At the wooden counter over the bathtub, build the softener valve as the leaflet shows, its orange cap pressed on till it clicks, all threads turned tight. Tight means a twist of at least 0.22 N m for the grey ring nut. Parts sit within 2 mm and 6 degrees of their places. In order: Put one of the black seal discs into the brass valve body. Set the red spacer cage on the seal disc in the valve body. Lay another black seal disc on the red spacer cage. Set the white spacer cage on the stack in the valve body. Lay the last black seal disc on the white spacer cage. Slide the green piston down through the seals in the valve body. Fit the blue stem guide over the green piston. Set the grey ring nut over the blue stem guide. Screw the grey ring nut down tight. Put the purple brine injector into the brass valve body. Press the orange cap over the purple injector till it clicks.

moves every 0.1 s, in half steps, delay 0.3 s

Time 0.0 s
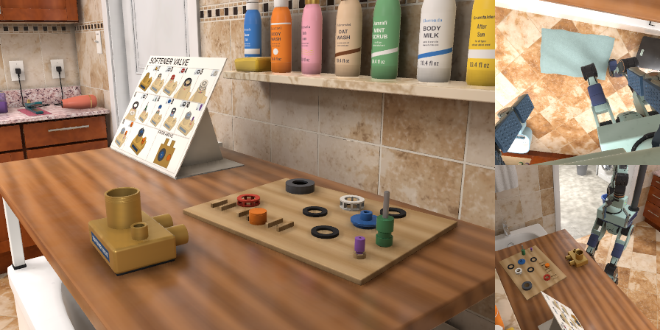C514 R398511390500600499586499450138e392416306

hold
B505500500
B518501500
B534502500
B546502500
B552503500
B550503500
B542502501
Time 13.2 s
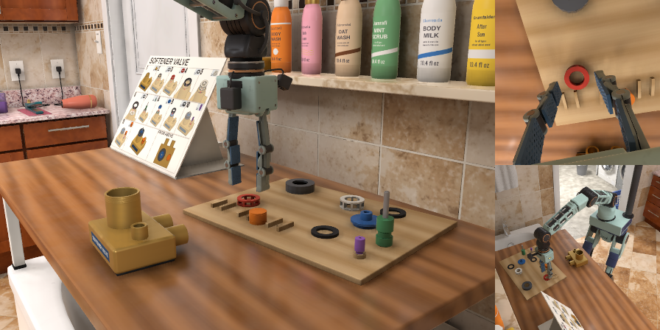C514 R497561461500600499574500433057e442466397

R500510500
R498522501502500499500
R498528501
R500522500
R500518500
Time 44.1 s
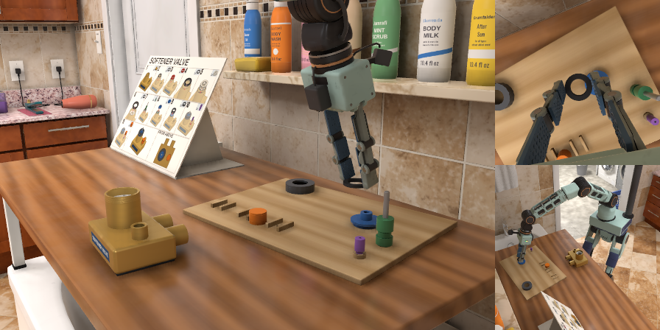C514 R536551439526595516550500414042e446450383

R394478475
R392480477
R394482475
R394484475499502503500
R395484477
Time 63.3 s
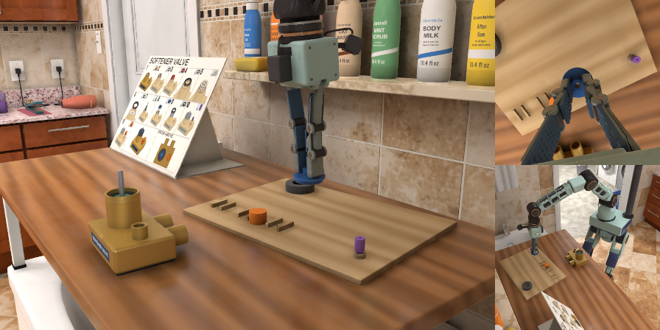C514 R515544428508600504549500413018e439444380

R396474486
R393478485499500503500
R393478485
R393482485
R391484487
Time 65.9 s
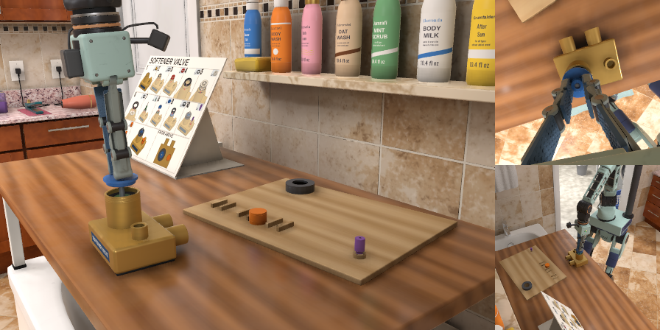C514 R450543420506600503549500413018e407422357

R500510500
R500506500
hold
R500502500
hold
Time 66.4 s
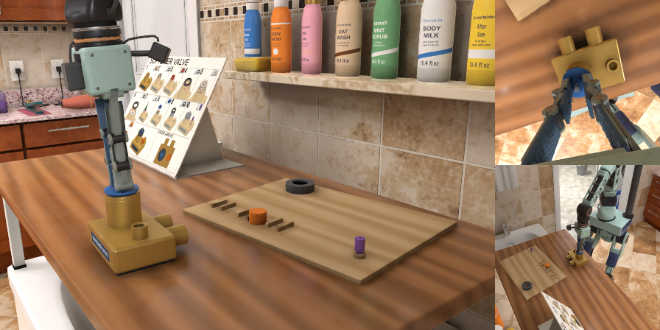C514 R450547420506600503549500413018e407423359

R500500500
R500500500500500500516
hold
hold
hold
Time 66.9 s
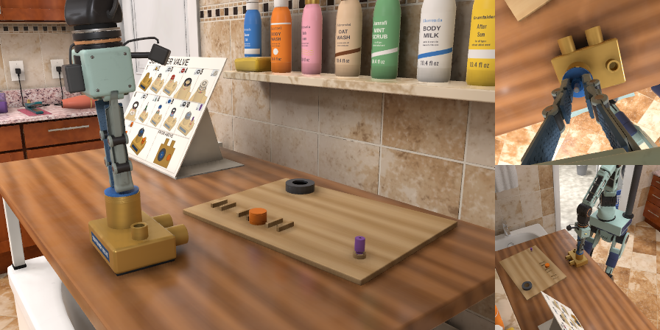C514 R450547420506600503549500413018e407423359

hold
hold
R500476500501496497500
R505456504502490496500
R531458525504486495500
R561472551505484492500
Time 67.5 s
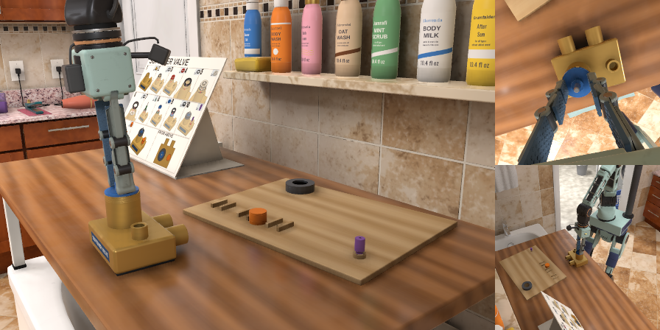C514 R450546420506600503550500413034e407422358

R580488565505482492500
R585496569506480491539
R586504571506480491500
R583508570507482493500
R585510569509482492500
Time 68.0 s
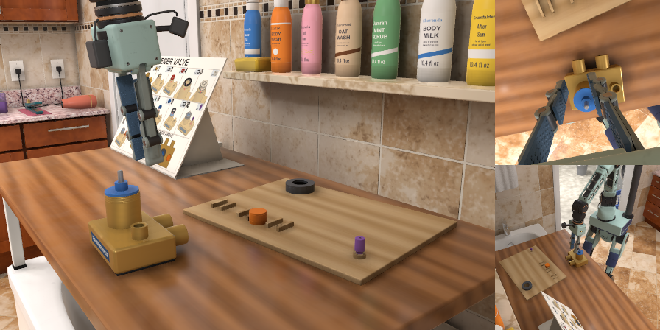C514 R463538431511599508562500421034e411425365

R585512569509480492500
R583514570509480492500
R583516570509480492500
R583518570512480492500
R585522569512482492500
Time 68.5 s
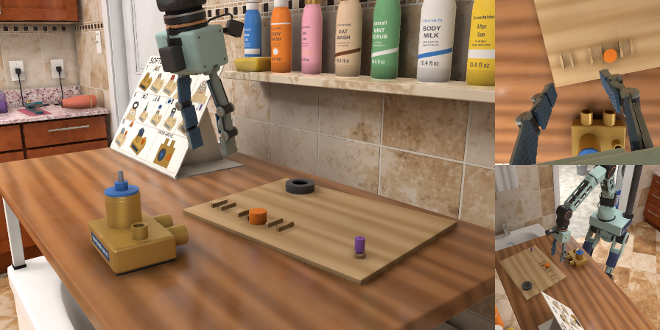C514 R486541449514598516575500434073e424437379

R582526569510482494500
R579532568508480495500
R577542565505480497500
R571548559503482498500
R550552544503486498500
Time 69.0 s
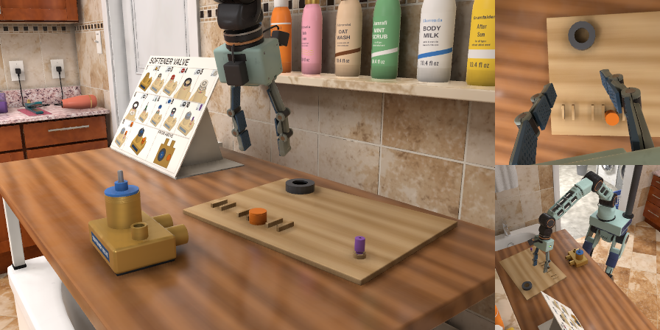C514 R508547468515595526586500448073e442455389

R528548525503490498500
R510526512
R505508504502498499500
hold
hold
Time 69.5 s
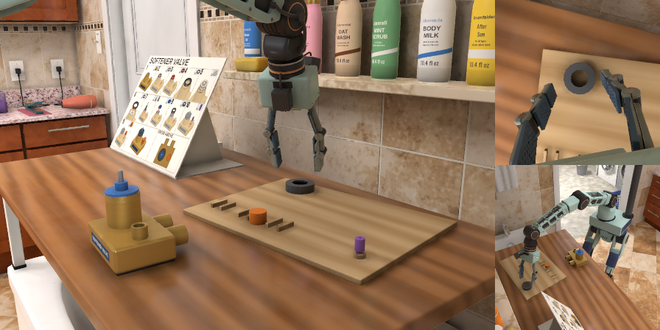C514 R522559479513595529592500460073e455476394

R499516503
R499530503
R500538500501500502500
R500532500
R502522499
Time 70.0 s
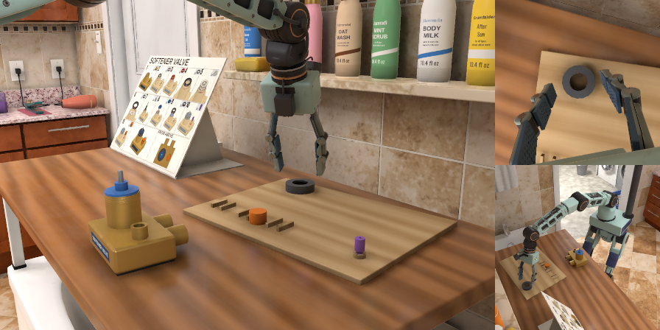C514 R522561479513595530592500461073e455478394

R500514500
R500506500
hold
R500500500
hold
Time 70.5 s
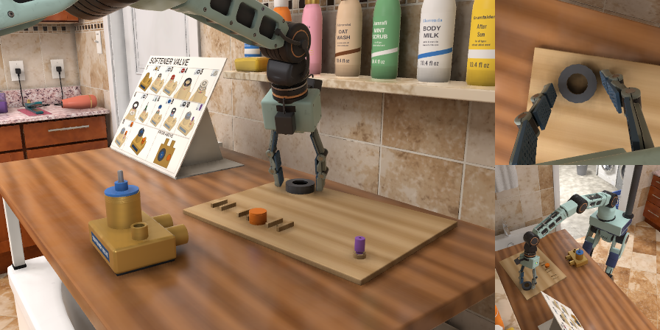C514 R522568479512595530592501461073e456480394

hold
hold
R500500500500500500478
hold
hold
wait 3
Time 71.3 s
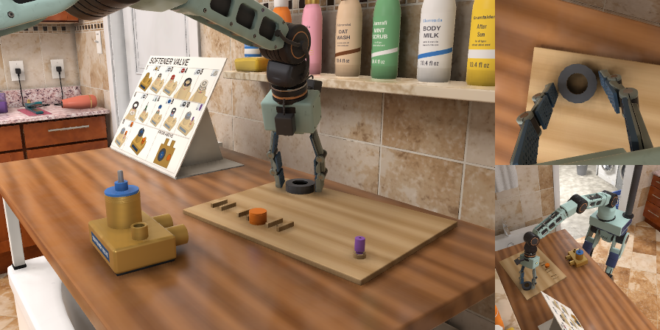C514 R522568479512595530592501461059e456480394

hold
R500500500500500500504
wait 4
R495478496
R489454490
R469434475e461418484
R449434457
R433436443
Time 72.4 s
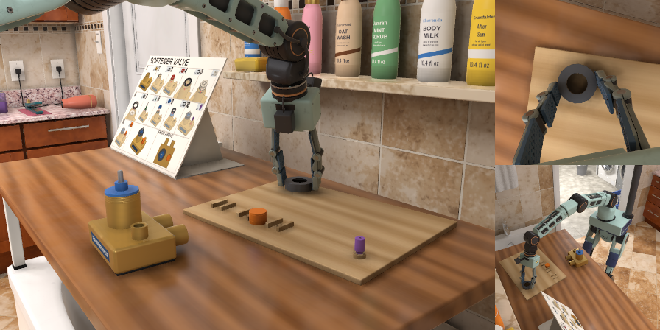C514 R521563478512594531592501461058e455475393

R427446438
R425456434
R423460433
R421464432
R419468433
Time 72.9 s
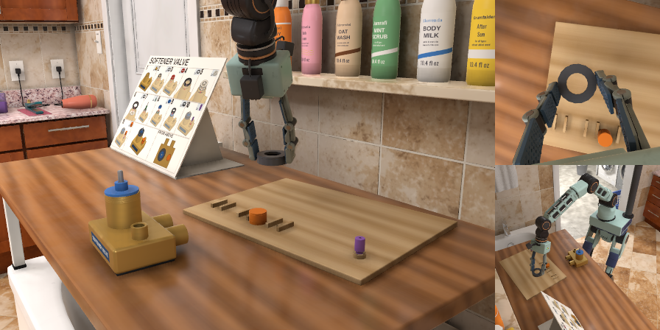C514 R504548464513594531592500461058e439446383

R420472430
R420474430
R418476431
R418480431
R417484430
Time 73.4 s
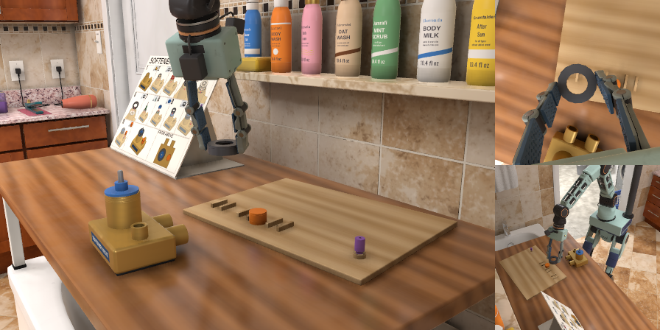C514 R482539445513594531592500461058e424427365

R417486430
R418490431
R423496435
R438506447
R457514466
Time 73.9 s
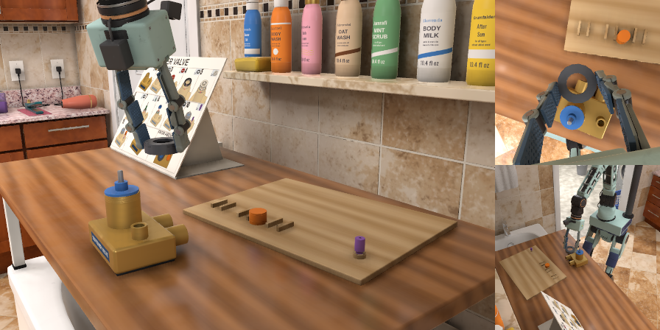C514 R459534427513594531592500461058e412418343

R478516484
R492512495
hold
hold
hold
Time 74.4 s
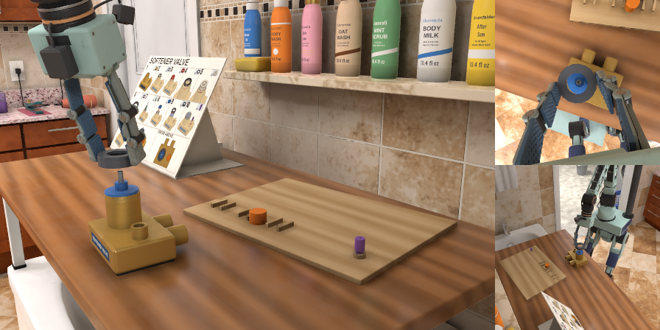C514 R449537418513595530592500461058e410416335

R503508501
R504518500
R502526499
R500530500
R500528500
R500524500
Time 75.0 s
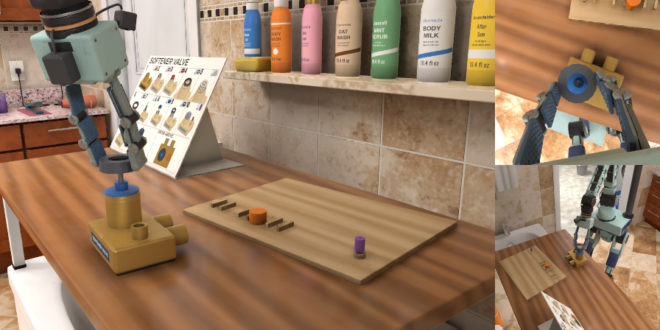C514 R449540418512595530592500461058e410417337

R500518500
R500514500
R500510500
R500508500
R500506500
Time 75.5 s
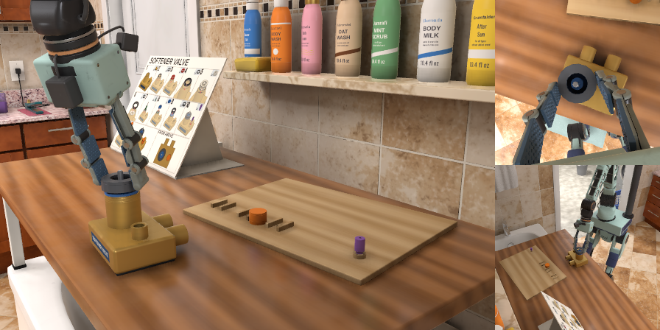C514 R449546418513595530592500461058e411418342

R500506500
hold
hold
R500506500500500500516
hold
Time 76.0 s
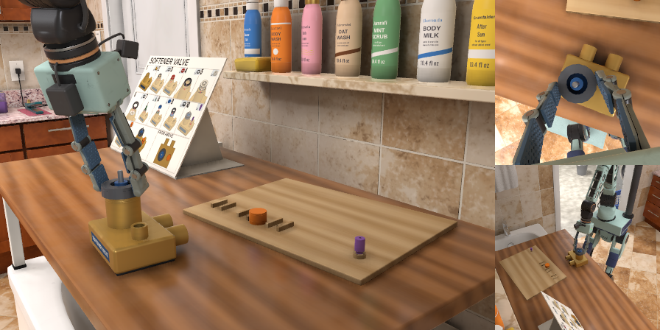C514 R449548418513594530592500461058e411418343

R501502502
hold
R500498500495500503500
R501496502487500506500
R502496503481500507500
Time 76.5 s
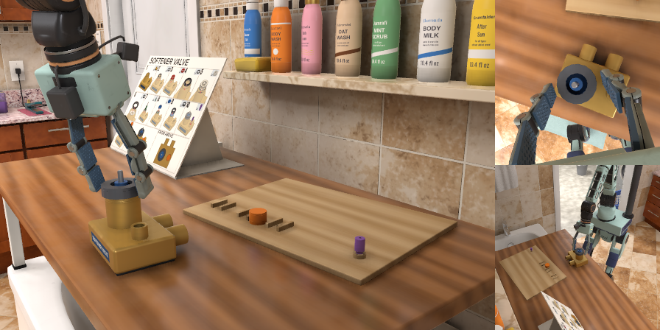C514 R449548418513594530592500461074e412418344

R500498504479500509500
R502500503479500509500
R502500503481500507500
R502498503481500507500
R501498502479500509500e502516544
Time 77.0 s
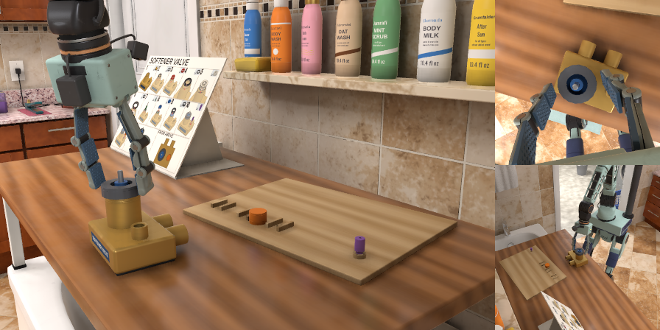C514 R449548419507598517592500461074e413420351

R501500502483500506500
hold
hold
hold
hold
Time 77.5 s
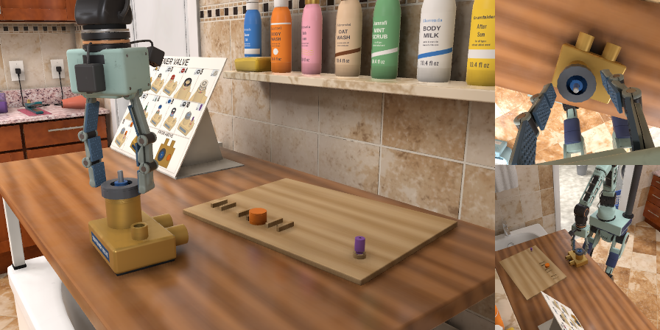C514 R450547420500600500592500461074e414423360

R500500500500478500500
R500500500500452500500
R501500502500428500500
R500500500500414500500
R500500500500406500500
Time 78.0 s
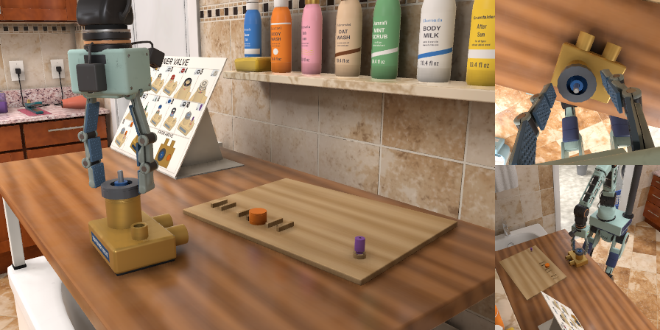C514 R450547420500600500596500471074e414423359

R500500500501404497500
R500500500501404497500
R500500500499404498500
R500500500500404500500
R500500500500402500500
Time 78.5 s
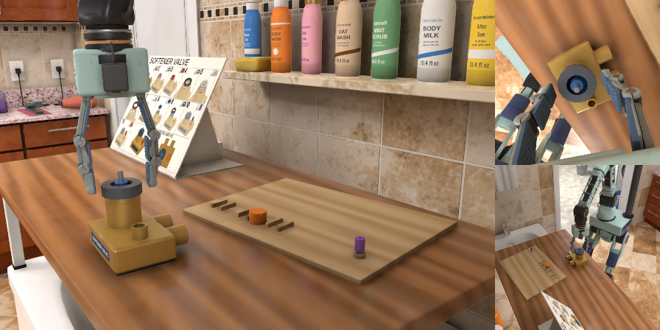C514 R450547420500600500586500552074e418423357

R502500499499404498500
R500500500499404498500
R500500500500402500500
R500500500500404500500
R500500500499404498500
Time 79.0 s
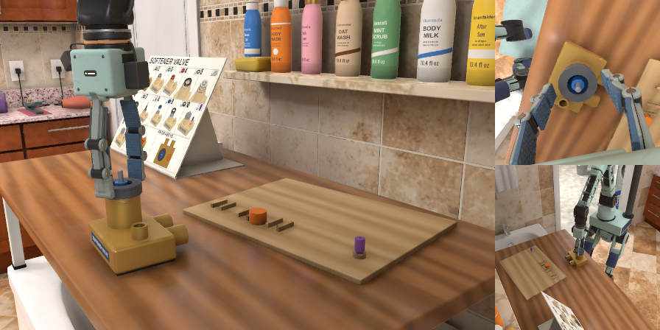C514 R450547420500600500512500599074e422423356

R500500500499406498500
R500500500500424500500
R500500500500446500500
R500500500500470500500
hold
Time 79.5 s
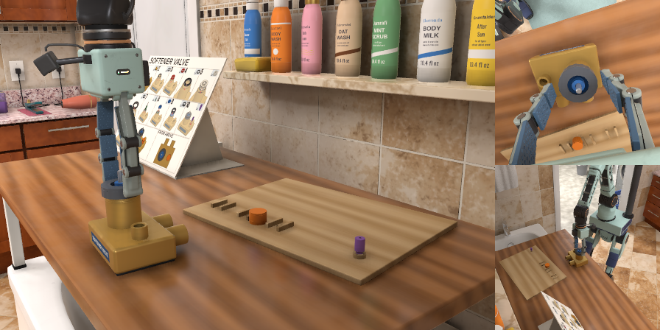C514 R450547420500600500431500572074e425423354

hold
hold
hold
R499500503500500500477
hold
hold
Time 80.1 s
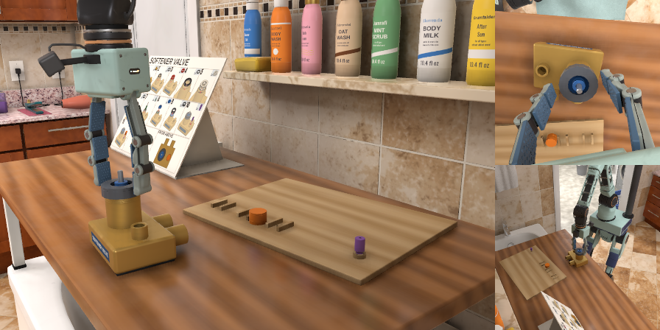C514 R450547420500600500419500558074e426423354

hold
hold
hold
R500500500500504500500
R500502500500524500500
R500502500500550500500e486500504
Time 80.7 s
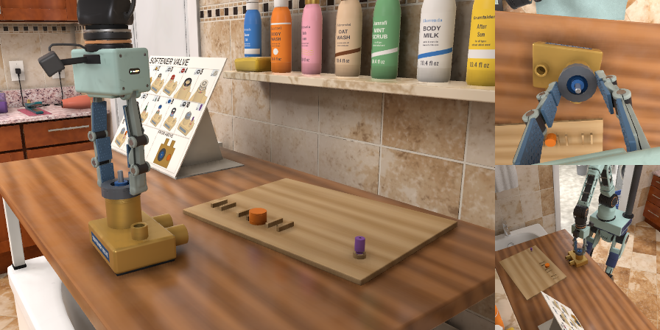C514 R450547420500600500418500558058e426423354

R500502500501578502500
R500502500501596502500
R500502500501606502500
R500502500501608502500
R500502500503608501500
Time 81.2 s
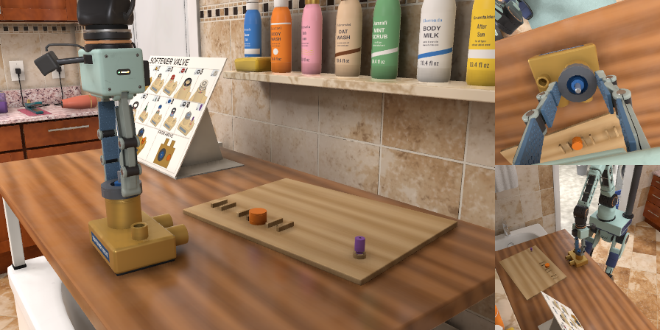C514 R450547420500600500460500592058e423423356

R500502500503606501500
R500502500503606501500
R500502500503606501500
R498502501503606501500
R498502501501606502500e479500509
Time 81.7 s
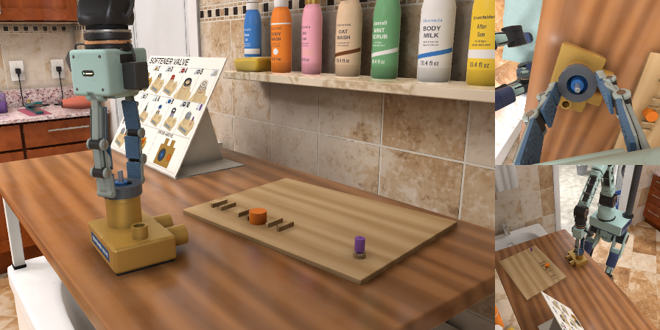C514 R450547420500600500555500583058e420423357

R498502501501608502500
R498502501500608500500
R498502501501606502500
R500502500501606502500
R500502500501608502500
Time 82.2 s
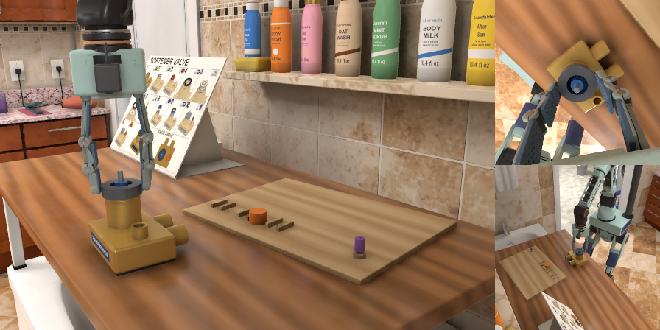C514 R450547420500600500600500498058e415423359

R500502500501608502500
R500502500502608503500
R500502500502606503500
R500502500502606503500
R500502500501606502500e477504512
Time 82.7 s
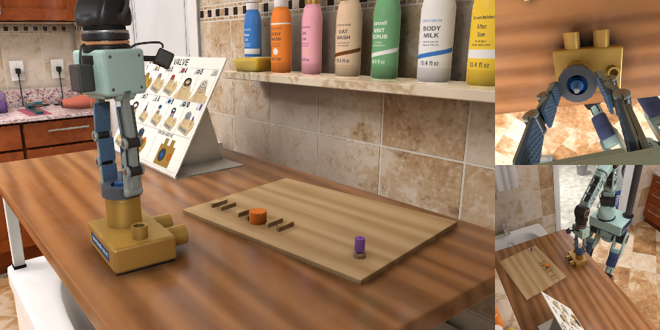C514 R450548420501600500552499415058e411424361

R500502500501606502500
R500502500501606502500
R499502498501606502500
R499504498500606500500
R499504498500606500500
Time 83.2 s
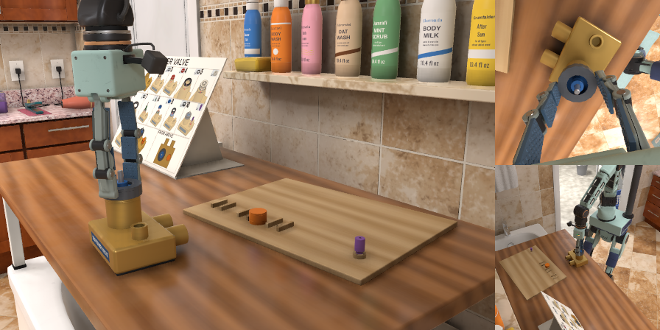C514 R450548420500600500457500410058e406425364

R499504498500606500500
R499504498499606503500e466514522
R499504498499608503500
R499504498498606501500
R499504498499602503500
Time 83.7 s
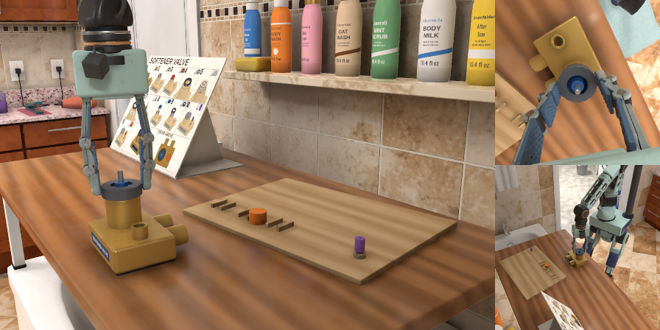C514 R450548420500600501401500488058e399427368

R498504497499584503500
R498504497499562503500e475518521
R498504497499534503500
hold
hold
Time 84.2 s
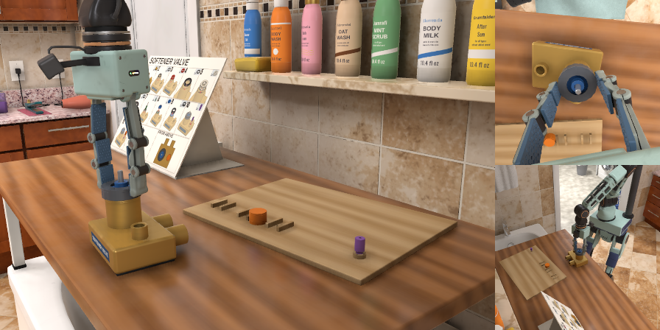C514 R450548420501600501424500565058e390431373

R496504498499498503512
hold
hold
hold
R503498501500496500500
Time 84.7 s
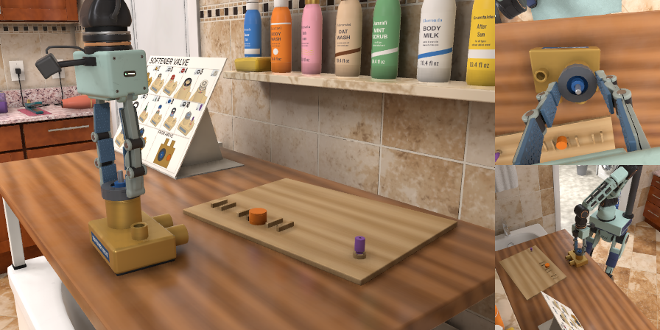C514 R450548420500600500427500569066e390432374

R503498501500476500500
R502496503500450500500
R501498502502422499500
R500500500501402497500
R500498500501394497500
